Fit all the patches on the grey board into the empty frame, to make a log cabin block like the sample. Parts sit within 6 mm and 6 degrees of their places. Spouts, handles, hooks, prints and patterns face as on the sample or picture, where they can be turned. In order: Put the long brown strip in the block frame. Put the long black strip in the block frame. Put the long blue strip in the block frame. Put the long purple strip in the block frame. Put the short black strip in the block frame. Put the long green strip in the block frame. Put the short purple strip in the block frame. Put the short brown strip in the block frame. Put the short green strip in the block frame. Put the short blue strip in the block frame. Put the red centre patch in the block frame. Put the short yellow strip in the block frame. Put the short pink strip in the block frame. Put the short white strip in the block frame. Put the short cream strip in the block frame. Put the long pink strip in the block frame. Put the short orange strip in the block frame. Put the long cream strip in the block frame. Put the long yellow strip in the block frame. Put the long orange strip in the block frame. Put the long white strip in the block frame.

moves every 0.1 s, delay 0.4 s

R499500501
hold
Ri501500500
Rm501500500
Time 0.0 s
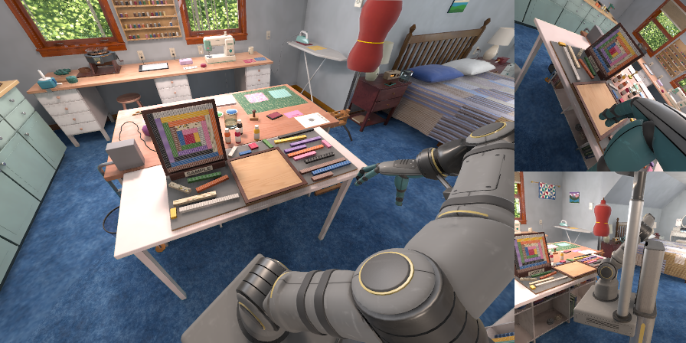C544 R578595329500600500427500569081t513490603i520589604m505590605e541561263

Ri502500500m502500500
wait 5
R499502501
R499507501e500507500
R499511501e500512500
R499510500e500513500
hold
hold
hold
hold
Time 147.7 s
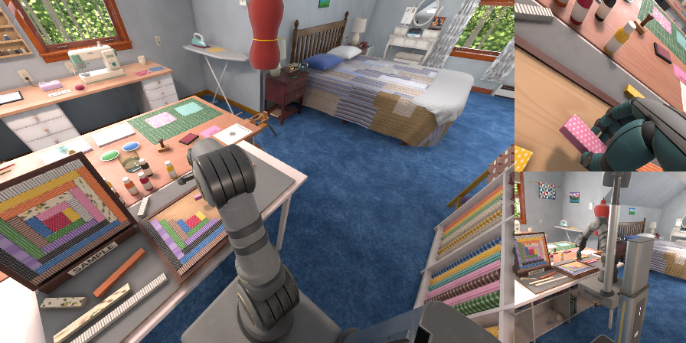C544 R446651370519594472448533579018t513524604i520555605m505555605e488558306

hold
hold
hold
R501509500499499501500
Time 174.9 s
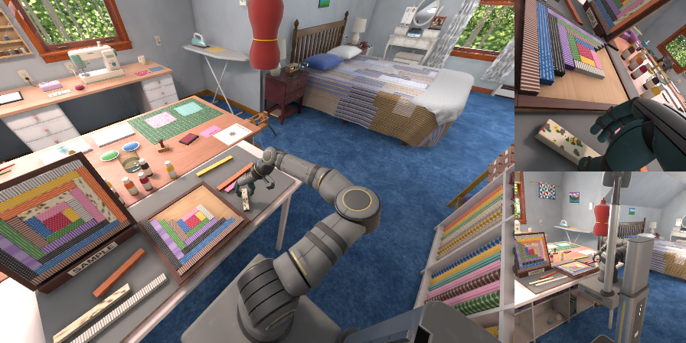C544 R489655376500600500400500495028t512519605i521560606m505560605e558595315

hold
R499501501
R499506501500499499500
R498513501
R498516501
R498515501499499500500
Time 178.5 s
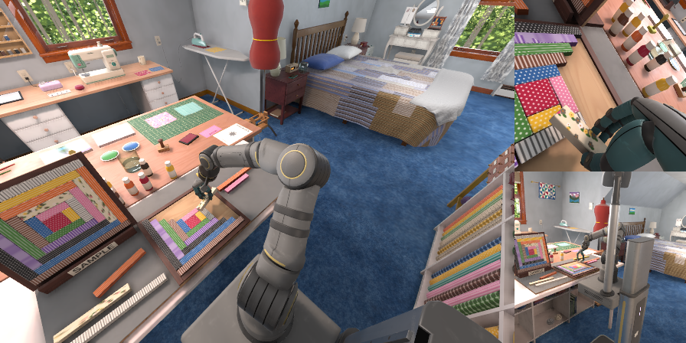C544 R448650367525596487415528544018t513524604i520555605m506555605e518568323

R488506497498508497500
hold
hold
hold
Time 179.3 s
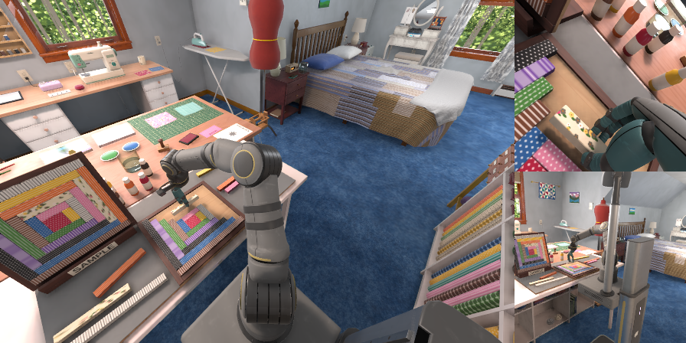C544 R432653363529591472433540562018t513524604i520555605m506555605e501570326

R501505493
R499502491
R498500493
hold
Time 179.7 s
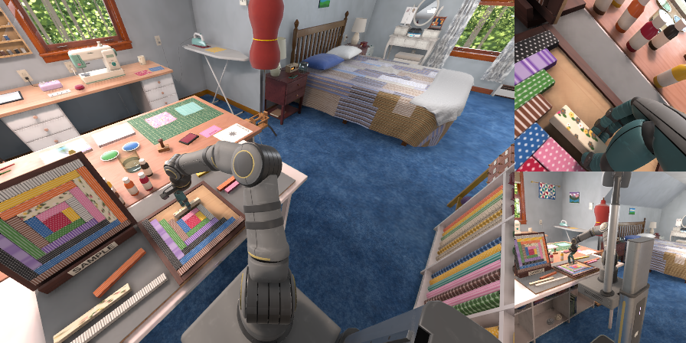C544 R433659362529592472433540562018t513524604i520555605m506555605e502571327

hold
hold
Rt501505499i500497499m500498499
Rt500501500i500499500m500499500
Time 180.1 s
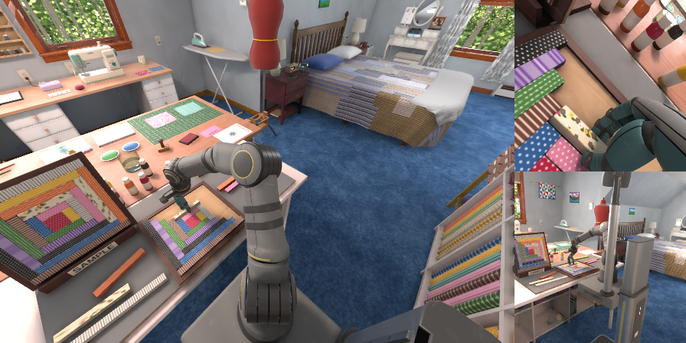C544 R433659360529592472433540563018t512524604i520555605m506555605e501570326

Rt500499500i500501500m500501500
Rt500499500i500502500m500502500
Rt500498500i500503500m500503500
Rt500498500i500503500m500503500
Rt500498500i500503500
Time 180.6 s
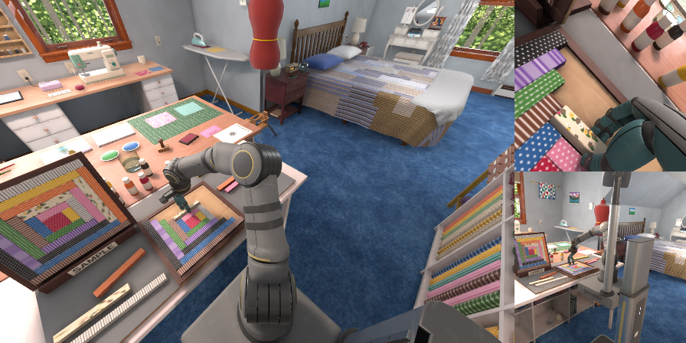C544 R433659360529592472433540563020t512523604i520555605m506556605e501570326

Ri500503500
Ri500503500
hold
R500495501
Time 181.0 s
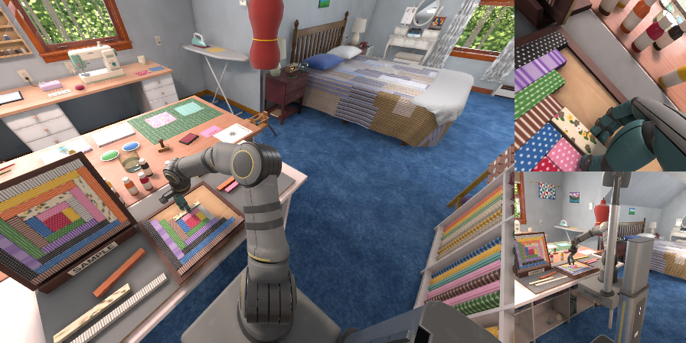C544 R433659360529592472433540562025t512521604i520557605m506559605e501570326

R500484501i500503501e505497498
R503478503500500501500
R509480507502500502500t501499500i500499500
R519486515504500504500
R528491523506499506500
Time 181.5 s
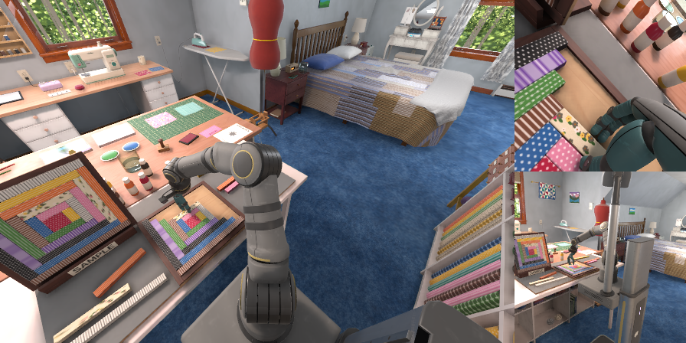C544 R433657360529592472433540562027t512520604i520560605m506559605e502569326

R538493531506499507500t500499500
R544494536507499507500
R547496540507499507500e537504497
R548497540507499508500e539509499
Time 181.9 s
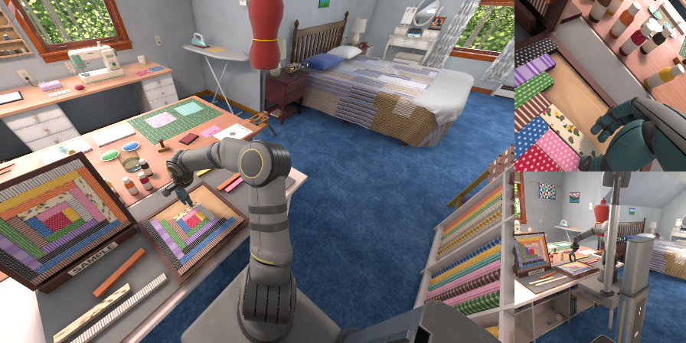C544 R438651365525594477431534564027t513520604i520560605m506559605e508566323

R548500540507499508500e540513501
R549502540507499508500e538517502
R546504539508499508500e537520503
R543505536508499508500e535523502
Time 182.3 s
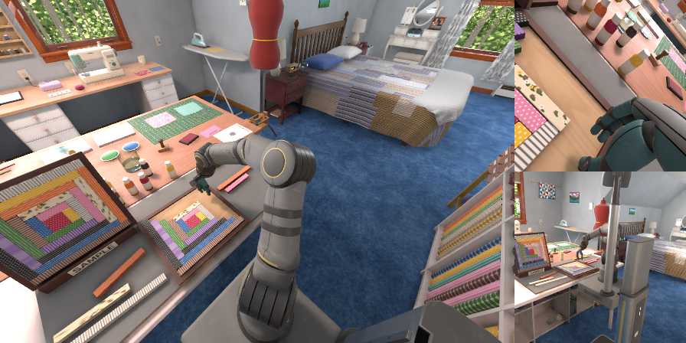C544 R454650379516598485427522565028t513519604i520559605m506559605e521567322

R536508530507499507500e530524503
R527514523505499505500e523524504
R517515514504500503500
R508510507502500502500
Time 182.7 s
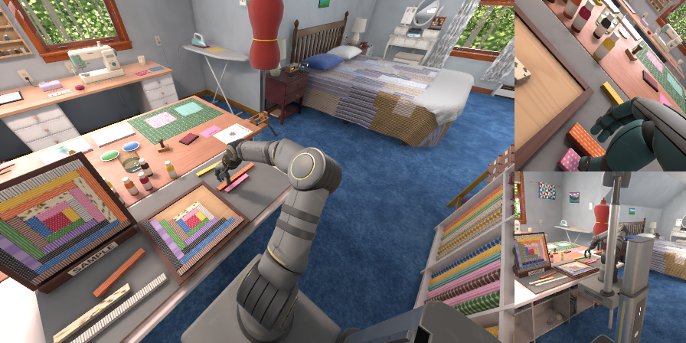C544 R471651393505600495425508565028t513519604i520559605m506559605e534574322

R502503502
hold
hold
hold
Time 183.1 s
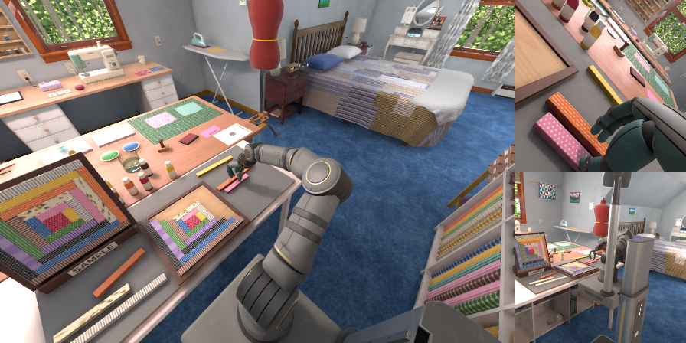C544 R479655399500600500424500565028t513519604i520559605m506559605e541581324

hold
R499500500
hold
R499500500
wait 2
R501505498
R502510497
R502514497500501500500
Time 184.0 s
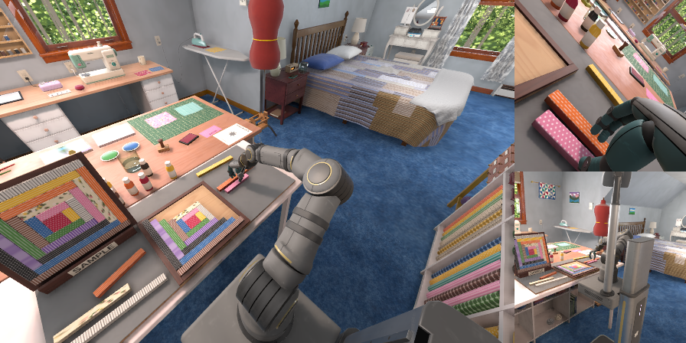C544 R478655399500600500424500565028t513519604i520559605m506559605e541581324

R501514498
R500509499
R501504499
R503502498i500501500m500501501
R505501497m500502501
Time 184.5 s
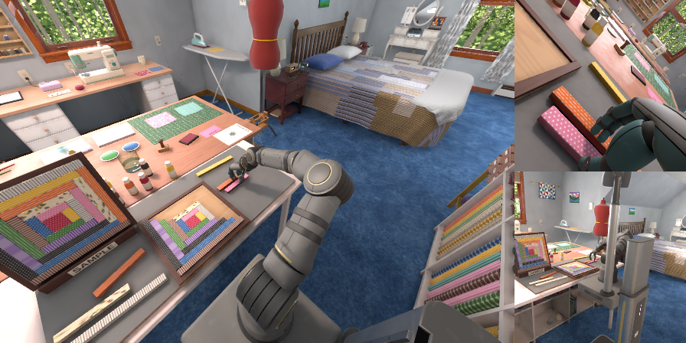C544 R479659399500600500425500566028t513519604i520559605m506559605e541582324

R507500494
R507500493
hold
Rm500499500
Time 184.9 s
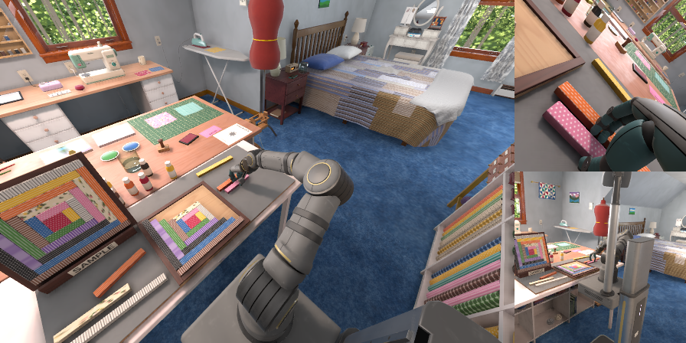C544 R480661398500600500425500566028t513519604i520559605m506559605e542582324

R499502501
R498505502
hold
hold
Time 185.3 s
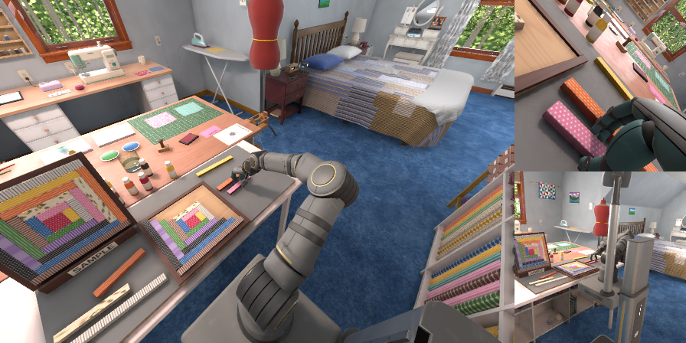C544 R482661396499600500425500566029t513519604i520560605m506560605e543581322

hold
hold
R499501500t500505500i500495500m500495500
hold
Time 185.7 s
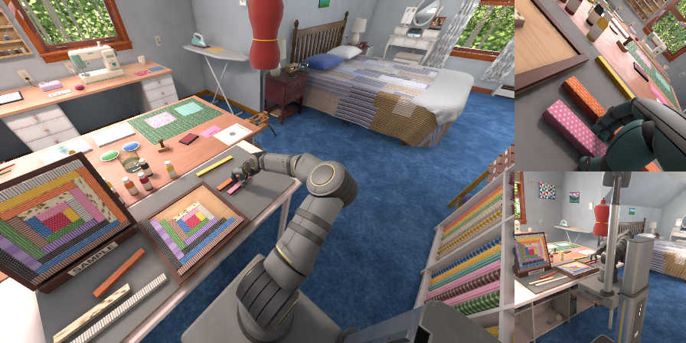C544 R482662396500600500425500566028t513519604i520560605m506559605e543582323

Ri500495500m500494500
Rt500504500i500496500
Rt500503499i500499500m500498499
R500498500t501507498i500498499m500497498
R500489500t501511497i499496498m499495497
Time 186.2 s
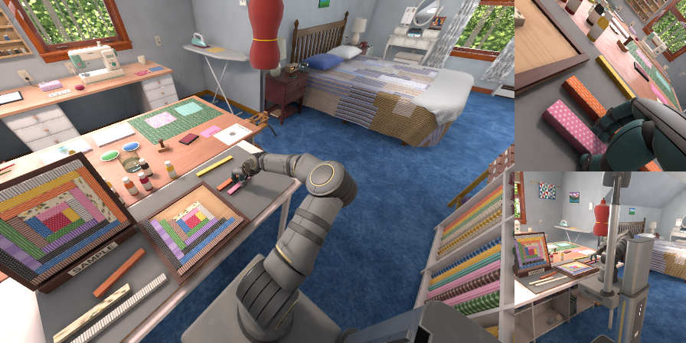C544 R482662396500600500425500566020t513522605i520555605m506555606e543582323

R500478500
R498472499500504499500i499495499m500494498
R496474497499508498500
R493482493497514497500
R490491491496518497500
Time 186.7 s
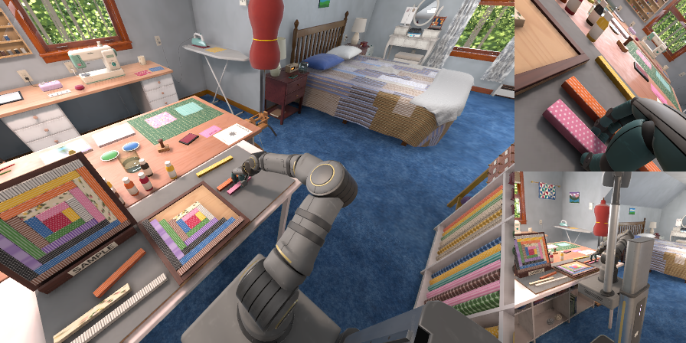C544 R482660396500600500425500566018t513524604i520554605m505554605e543581322

R488496488495520496500
R487497487496521497500
R487497487496521497500
R487498486496521497500
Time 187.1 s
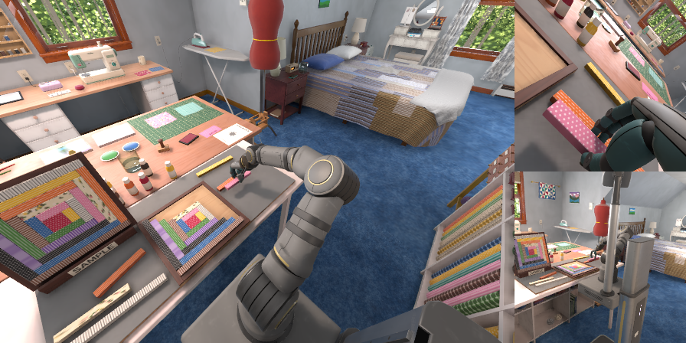C544 R480652395502600498433503574018t513524604i520554605m506554605e535570318

R487498486495521498500
R487498487495521498500e474490492
R488498487494521498500
R488499487495521499500
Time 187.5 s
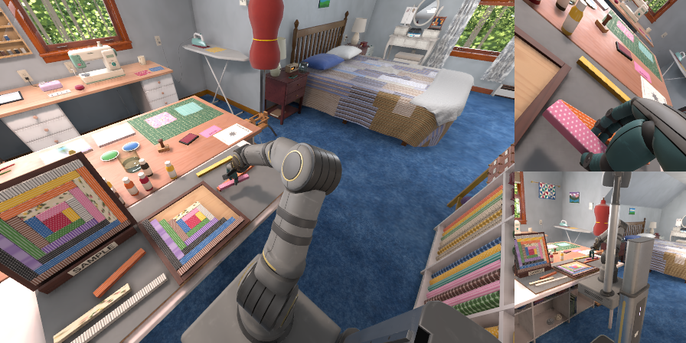C544 R476651390504600491455510589018t513524604i520554605m506554605e521561314

R488499486495521499500
R488500486495521499500
R488500486494521500500
R488500486494521500500
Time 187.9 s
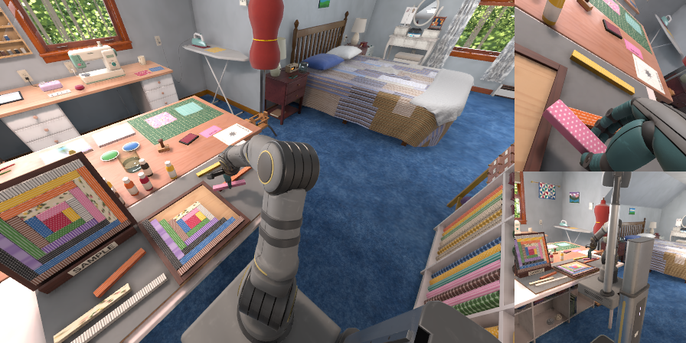C544 R471651384504599484480517597018t513524604i520554605m506554605e512558311

R488501486495521501500
R487501486495520501500
R488502486495521501500
R488502486494521501500
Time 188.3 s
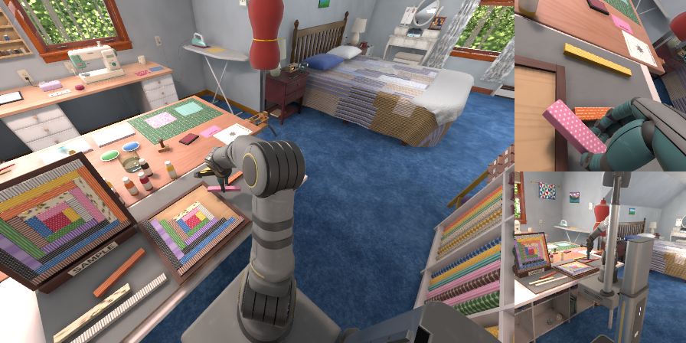C544 R467651379499597477506523597018t513524604i520554605m506554605e507557310

R489502486495521502500
R489502486495520503500
R489502487495520503500
R490502488495520503500
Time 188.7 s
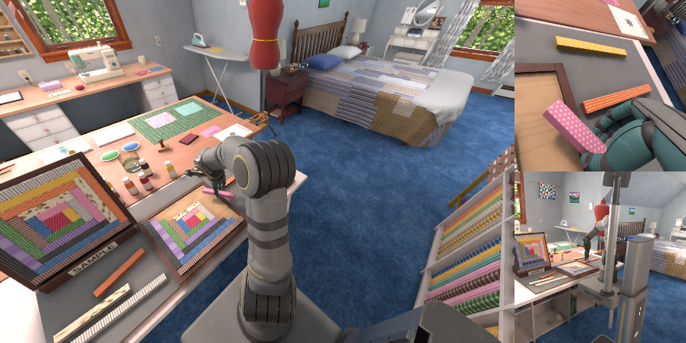C544 R462651374491596472531529591018t513524604i520554605m506554605e503557310

R492504491496517502500
R495505494497514502500
R498504497
hold
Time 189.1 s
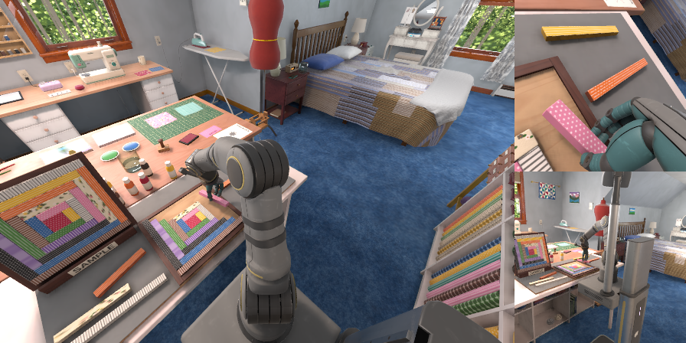C544 R458652368480593470552536577018t513524604i520554605m506554605e501558311

R500501499500501500500
R500500500
Rt500511497i500496499m499495499e503501502
hold
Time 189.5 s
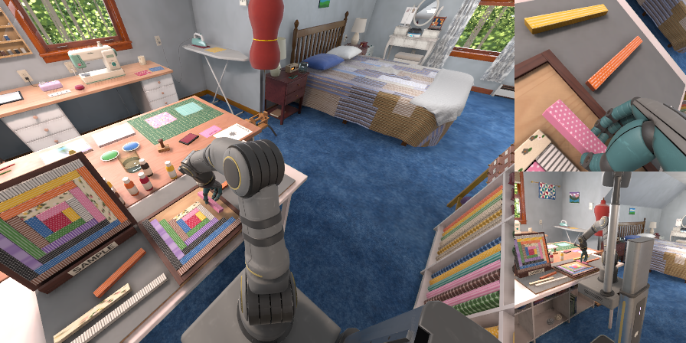C544 R456653366473592471562540567018t513524604i520554605m506554605e500558312

hold
hold
R500509500500500501500
R500517500500500502500
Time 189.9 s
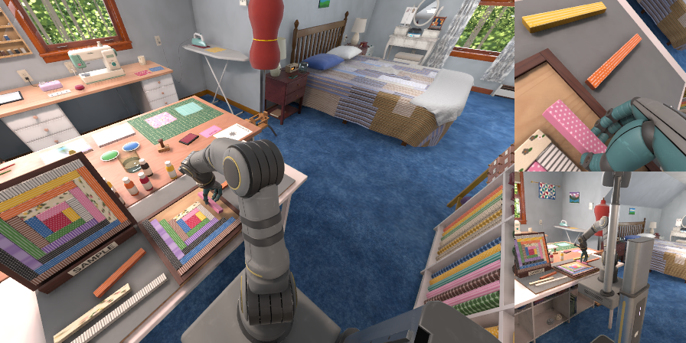C544 R456653366473592471563540567018t513524604i520554605m506554605e501559312

R499518498500500502500
R498511495
R500505492
R502502491
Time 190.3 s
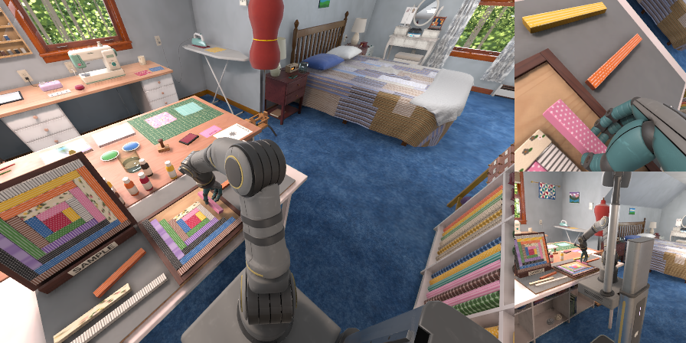C544 R456655366473592471563540567018t512524604i520554605m505554606e500559313

R503501494
R502500497
hold
hold
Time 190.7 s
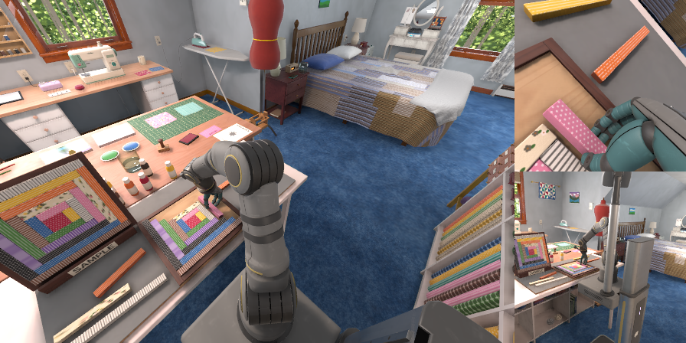C544 R456659364471591471562541567018t512524604i520554605m505554606e500559313

Rt500508498i500497499m500496498
Rt500503500i500499500m500499500
Rt500499500i500501500m500501500
Rt500499500i500501500m500501500
Rt500498500i500502500m500502500
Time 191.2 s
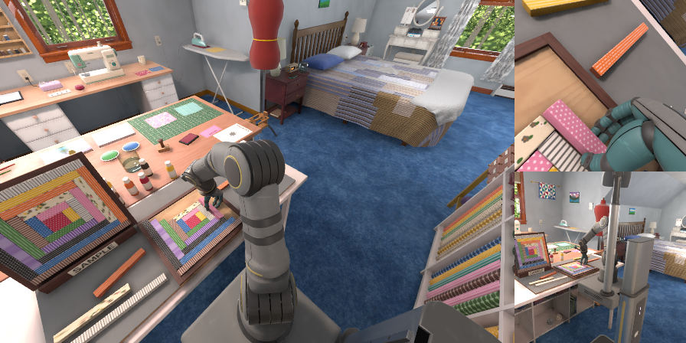C544 R456659363471591471562541567018t512524604i520554605m505554606e500559313

Rt500498500i500503500m500503500
Rt500497500i500504500m500504500
Ri500505500m500504500
Rt500499500m500504500
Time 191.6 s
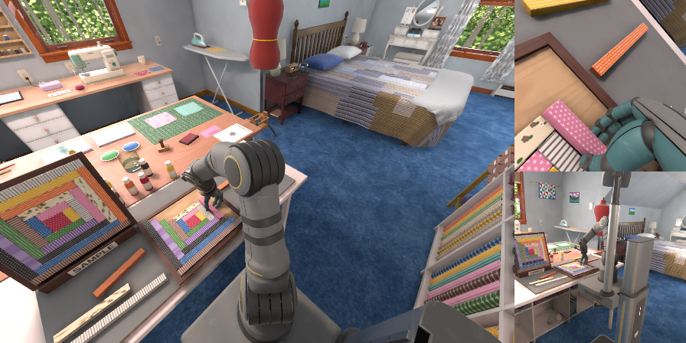C544 R456659363471591471562541567021t512522604i520555605m505556606e500559313

Ri500504500
R500499500
R500490500i500503501
R499481500500499500500m500502501
R496479498501496500500i500500501
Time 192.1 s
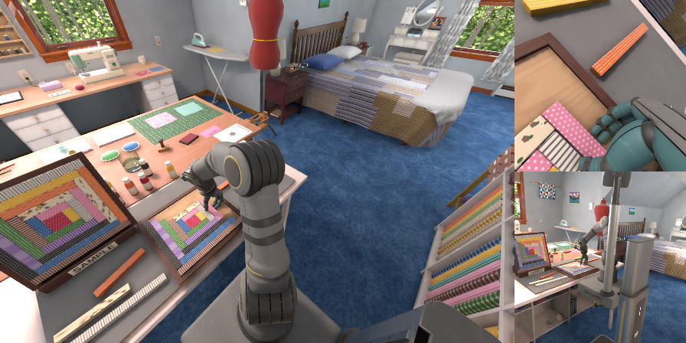C544 R456659363471591471562541567027t512519604i520559605m505559605e500559313

R492484494502491499500i500498500m500499500
R486491488502486498500
R481494483503482497500
R476496479504479497500
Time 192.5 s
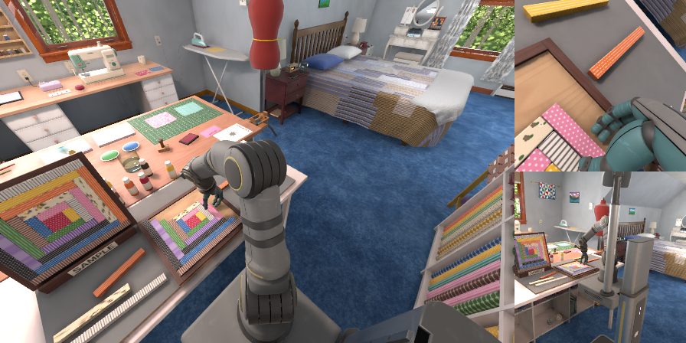C544 R456654362472591471561541568030t512519604i520561606m505561606e501557310

R473497476504479497500
R472497475504479498500
R471497475504479498500
R472497475505478499500e496498494
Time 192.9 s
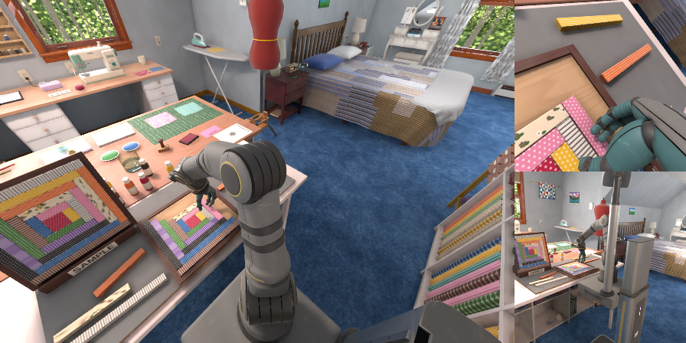C544 R450651357481593470547536581028t512519604i520560606m505560606e499555306

R472497475505478499500
R473498475505479499500
R472498475505479500500
R472499474505479500500
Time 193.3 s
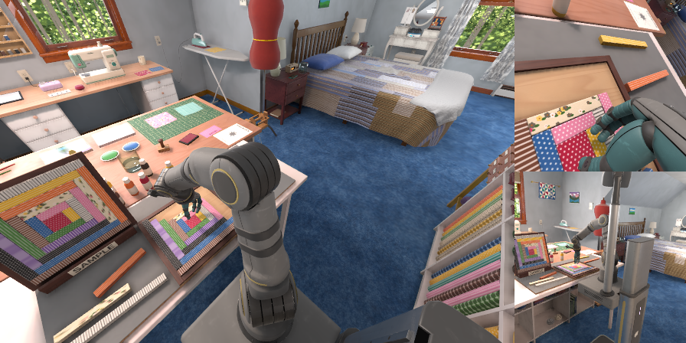C544 R440650348492595471524530592028t512519604i520560606m505560606e497554303

R472499474505479500500
R472499474504479500500
R473500475504479501500
R473500475504479502500
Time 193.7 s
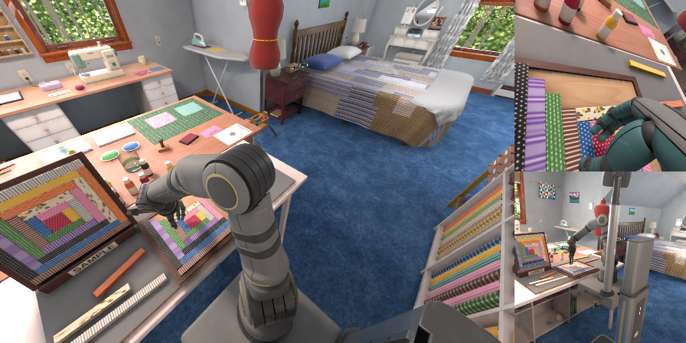C544 R430650338499597477498523597028t512519604i520560606m505560606e495554301

R473501475505479502500
R473501475505479502500
R473502475505479502500
R473502475504479502500e491505505
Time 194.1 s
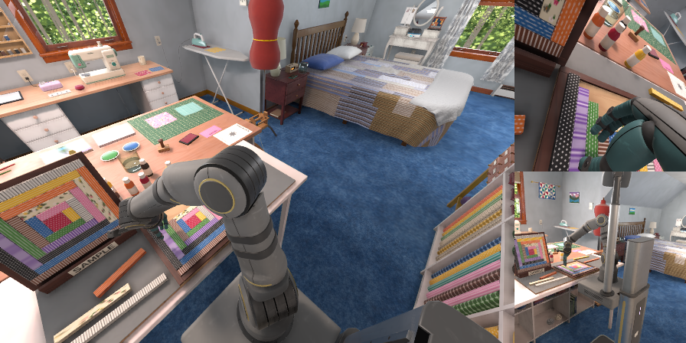C544 R420650329504598483472518594028t512519604i520560606m505560606e492555300

R473502474504479503500e490506506
R474502474504479503500
R474503475504479504500
R475503476503479504500
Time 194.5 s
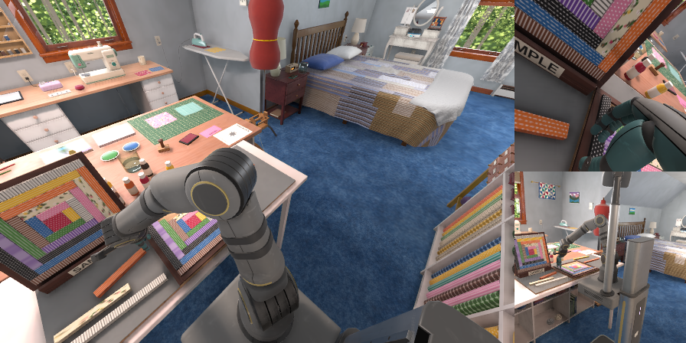C544 R410650320506599491448511584028t512519604i520560606m505560606e488556300

R478504479503479504500
R484508484502482503500
R489513489502486503500
R494511494501492502500
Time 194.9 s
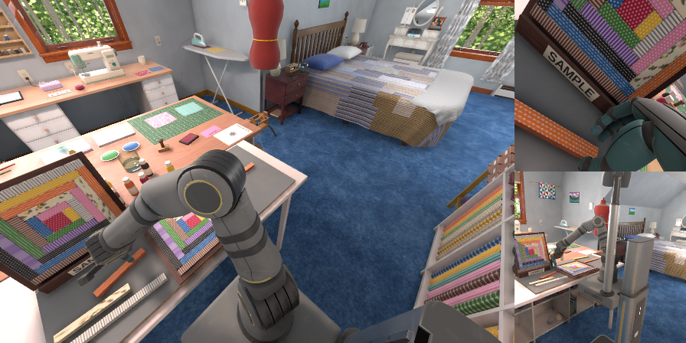C544 R401652310503600497427505568028t512519604i520560606m505560606e484558302

hold
R500501500
hold
hold
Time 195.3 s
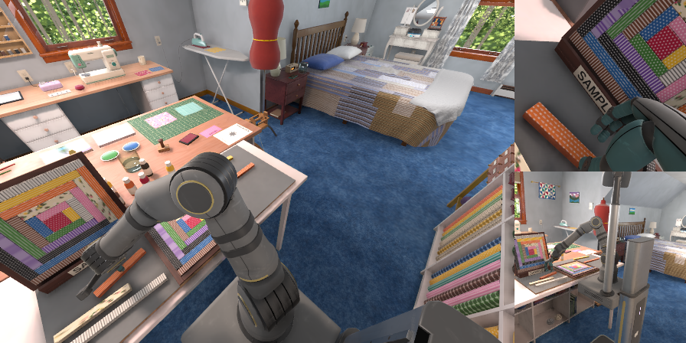C544 R396655305500600500415500553028t512519604i520560606m505560606e481560303

hold
hold
R501499502
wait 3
R500506501
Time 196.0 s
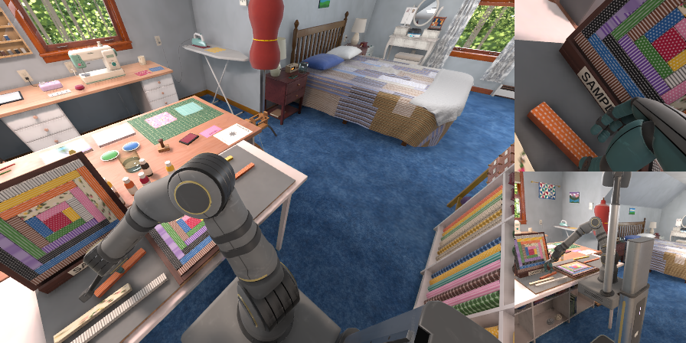C544 R395656305500600500415500552028t512519604i520560606m505560606e480560303

R499511501
R499515501
R500514501
R501511500
R501507501
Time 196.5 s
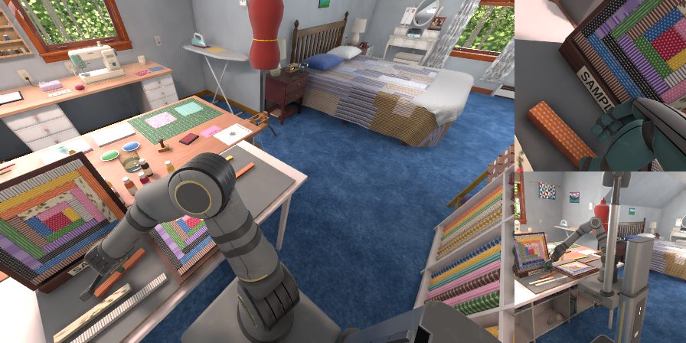C544 R395657306500600500415500552028t512519604i520560606m505560606e479561304

R500504501
hold
hold
hold
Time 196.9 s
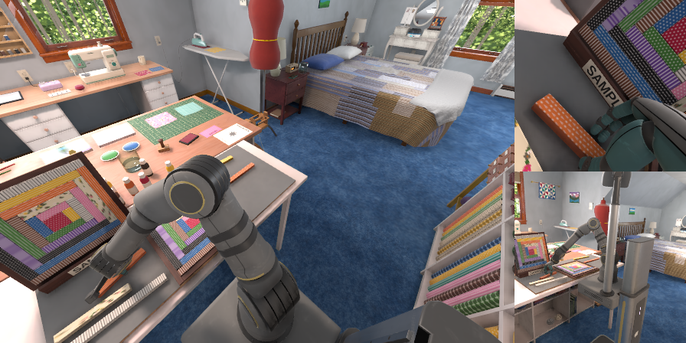C544 R395661306500600500415500552028t512519604i520560606m505560606e477563305

Rt501503500i500496500m500496500
Rt501505500i500494500m500494500
Ri500494500m500494500
Rt500504500i500496500m500495500
Rt500502499i500498499m500499499
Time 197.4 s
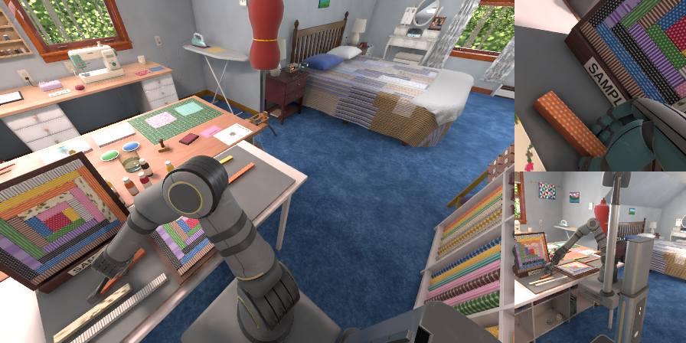C544 R395662306500600500415500552028t512519604i520560606m505560606e477563305

R500499500t500506498i499497498m500498498
R501489500t501511497i499495498m500496497
R501478501m500495498
R504471508499500499500
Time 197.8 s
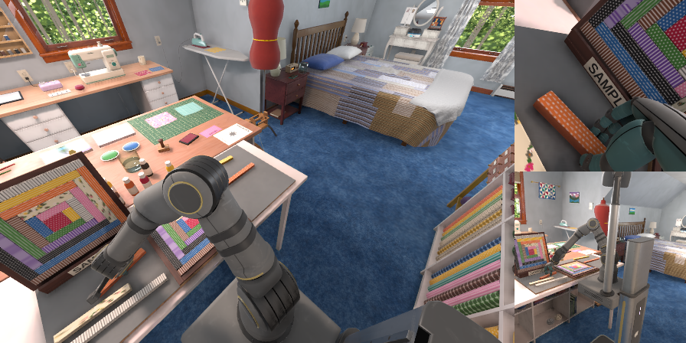C544 R395662306500600500415500552020t513522605i520554606m505554606e477563305

R508472516497502497500
R514480527496503495500e521494508
R519488537495504493500
R523494546495504492500
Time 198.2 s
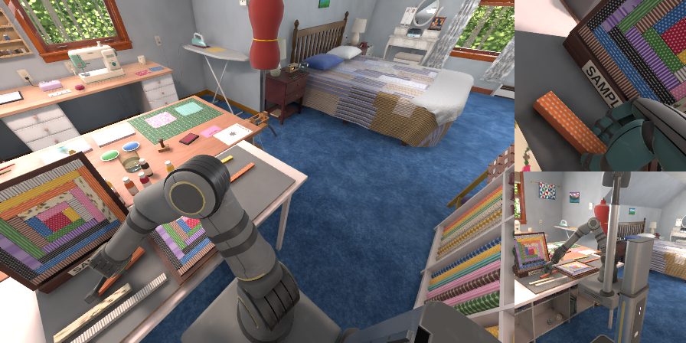C544 R395658306500600500415500552018t513523604i520554605m506554605e480560303

R526495552495504492500
R528496554495504493500
R529497555495504493500e521510525
R529499555494504493500
